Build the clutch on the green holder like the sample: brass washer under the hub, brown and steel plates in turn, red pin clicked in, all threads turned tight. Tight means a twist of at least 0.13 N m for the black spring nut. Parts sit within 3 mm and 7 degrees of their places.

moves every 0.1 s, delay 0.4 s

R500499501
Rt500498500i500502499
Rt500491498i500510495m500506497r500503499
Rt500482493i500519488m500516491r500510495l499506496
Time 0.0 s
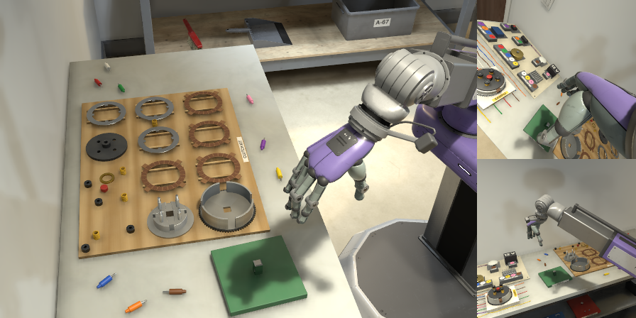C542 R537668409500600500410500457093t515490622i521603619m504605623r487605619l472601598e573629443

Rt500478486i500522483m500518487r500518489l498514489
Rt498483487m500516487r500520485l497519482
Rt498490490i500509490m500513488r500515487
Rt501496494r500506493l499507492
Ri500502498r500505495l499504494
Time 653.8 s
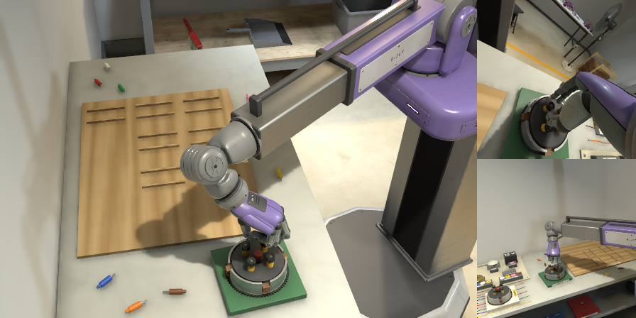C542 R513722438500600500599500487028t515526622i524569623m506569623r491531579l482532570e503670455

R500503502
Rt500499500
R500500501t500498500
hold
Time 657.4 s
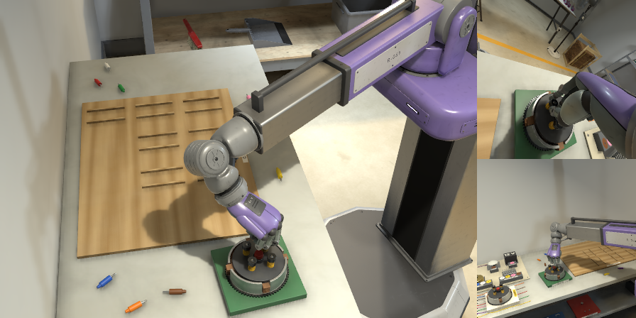C542 R512725438500600500592500461000t514541621i526563623m505543616r492528565l483531557e505673463

R502499502500518500500
R502498502499518500500t512536476i491469487m499490493
R502498502500518500500
R502499502500517500500
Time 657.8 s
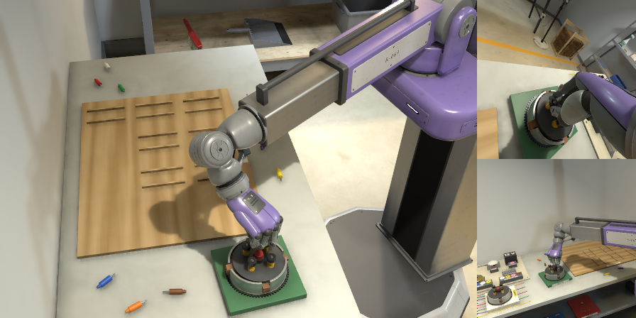C542 R512725439500600500580500441000t512542620i527562623m506545617r492528565l483531557e507673469

R502499501500517500500
R502498501499513500500t513536476i491468486
R502498501499510500500
R501499501500507500500
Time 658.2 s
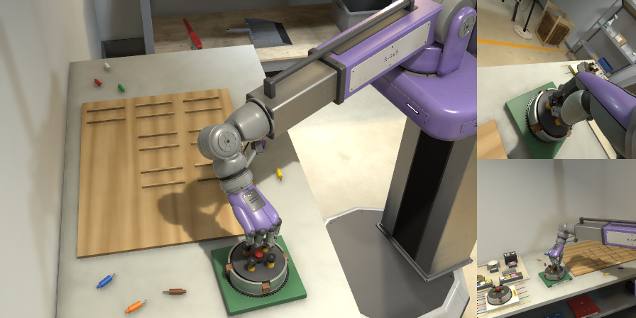C542 R512725439500600500564500424000t512543620i527562623m505545617r492528565l483531556e511673474

R500499501500499500500t515536475
Ri492469487
hold
hold
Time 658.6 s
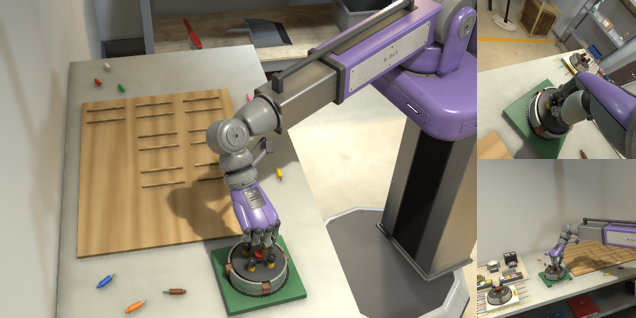C542 R512725439500600500550500414000t511543620i527562623m505545617r492528565l483531556e515673477

Rt510537475i493468486m500495497
R500500500500500500500
hold
Rt500534475i495477490m499498500
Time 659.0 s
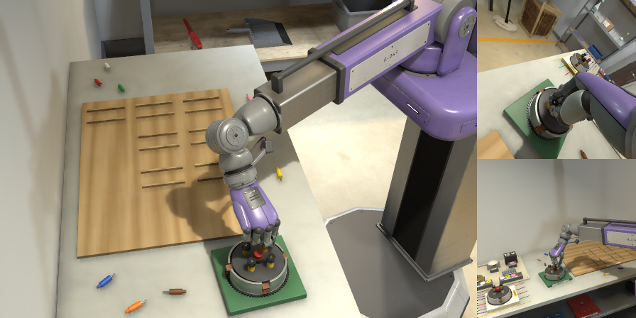C542 R512725440500600500552500414000t517542621i525562623m505541614r492528565l483531556e514672477

Ri495476489
hold
R498500497t499524483i496482492m501505503r500501501l500500502
R498500496t495500497i499497498m502521508r500500504l500500504
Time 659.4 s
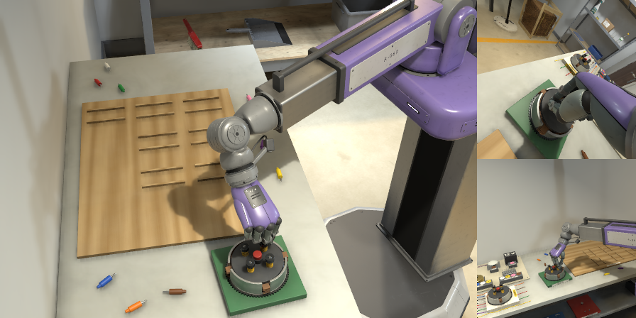C542 R513725440500600500552500415000t523549618i524557622m505536612r492528565l483531556e514673478

Rt493477503i501511501m502532510r499502509l500501511
Rt493473504i502514502m500531511r499501507l499501512
R498501496500501500500t494475504i501513502m502536512
Rt498488501i500505500m502536509r500501503l500500504
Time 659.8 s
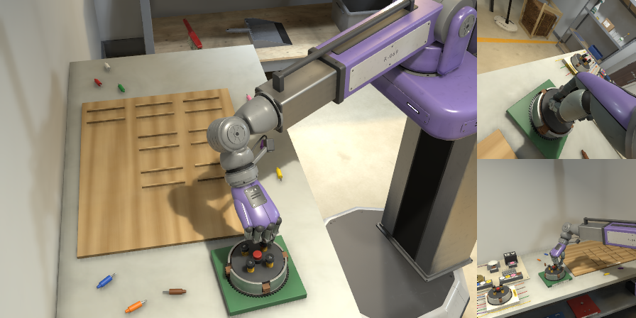C542 R513725440500600500552500415000t522550618i523558622m505536612r492529565l483531557e514673478

Rt500497500i500501499m502528503r500501503l500501502
Rt500501500i500499500m501522502l500501502
Ri500498500
Rt500502501i500498500
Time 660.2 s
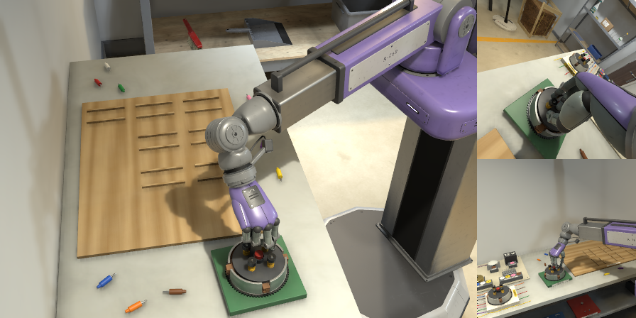C542 R512725439500600500552500414026t515526622i524572624m506560620r491530575l482532568e514672477

Rt500501500m500514502
Rt500501500m500513502
R502500499m500512503
hold
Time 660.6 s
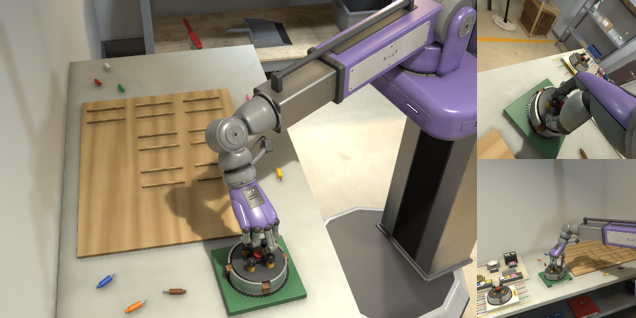C542 R512725440500600500551500414036t515522622i524573623m507575622r491531578l482532570e514672477

Rm500511502
R502500499m500510502
R502495499m500509502
R502488499
R502478500500502500500m500507501
R503470502500505500500m500505500
R504469505500515500500m500500499
R506472508500527500500m500492498
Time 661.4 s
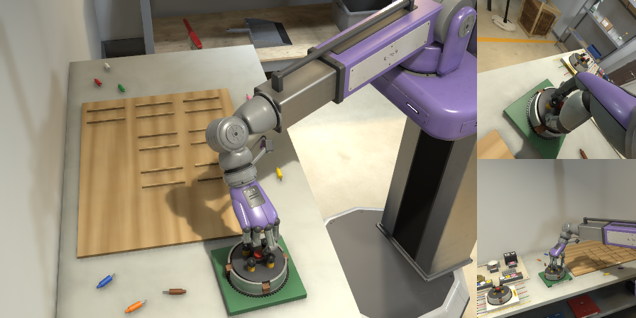C542 R512725440500600500551500414034t515524622i524571623m507575624r491531578l481533570e514672477

R509477511500536501500m500491499
R512479514500540501500m500493499
R513482515500536500500
R512484514499530500500
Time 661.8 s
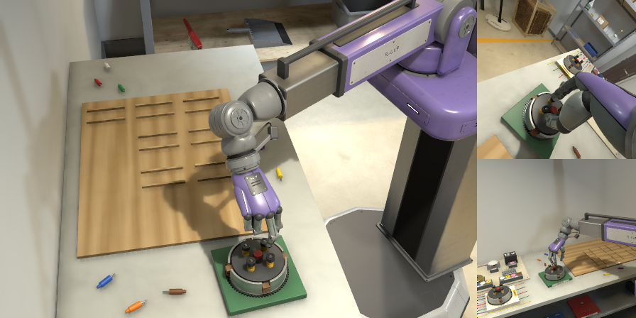C542 R513715440500600500544500410037t515524622i524571623m507581625r491531578l481533570e517664479

R508489510499518500500
R505494505500509501500
hold
hold
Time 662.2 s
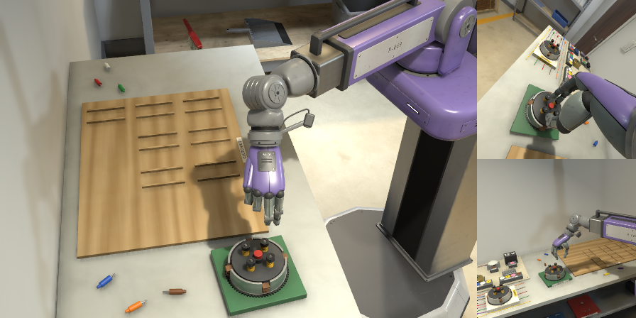C542 R517706444500600500495500400033t515524622i524571623m507572623r491531578l481533570e534657489

hold
hold
R500499502
hold
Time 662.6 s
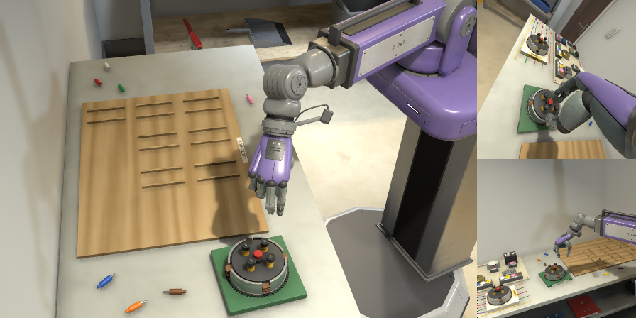C542 R519704446500600500478500402033t515524622i524571623m507572623r491531578l481533570e541655491

hold
hold
hold
hold
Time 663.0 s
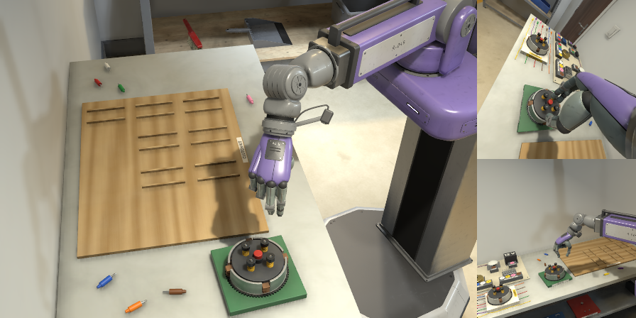C542 R519704446499600500478500402033t515524622i524571623m507572623r491531578l481533570e541655491

hold
hold
hold
hold
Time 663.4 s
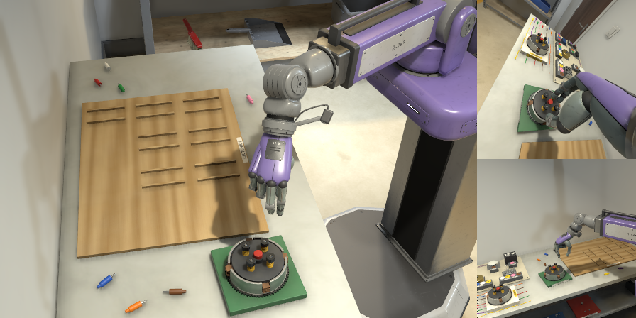C542 R519704446499600500478500402033t515524622i524571623m507572623r491531578l481533570e540655491

done
